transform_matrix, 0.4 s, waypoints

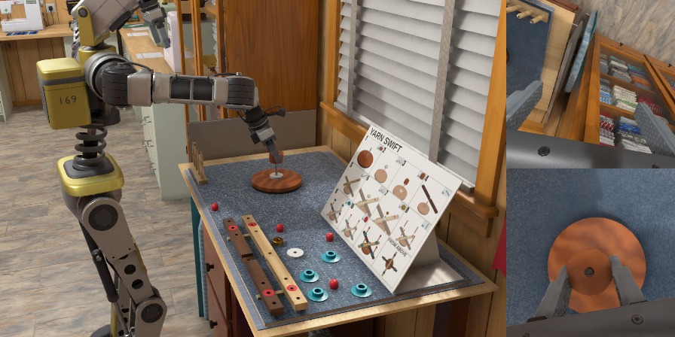R 551 -101 110, 41 -9 -91, -20 -98 0, 44. L 324 340 437, 26 0 -97, 0 100 0, 110. Base. Camera -227 -1614 778, 38 84 -39, 90 -43 -2
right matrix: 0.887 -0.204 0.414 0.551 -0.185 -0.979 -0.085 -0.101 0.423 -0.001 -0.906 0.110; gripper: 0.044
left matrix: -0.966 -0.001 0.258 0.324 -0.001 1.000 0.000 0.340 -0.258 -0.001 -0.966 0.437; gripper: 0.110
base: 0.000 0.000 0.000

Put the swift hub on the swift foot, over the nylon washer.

right matrix: 0.886 -0.208 0.413 0.550 -0.190 -0.978 -0.086 -0.101 0.422 -0.002 -0.907 0.076; gripper: 0.034
left matrix: -0.967 -0.003 0.254 0.325 -0.002 1.000 0.005 0.340 -0.254 0.004 -0.967 0.437
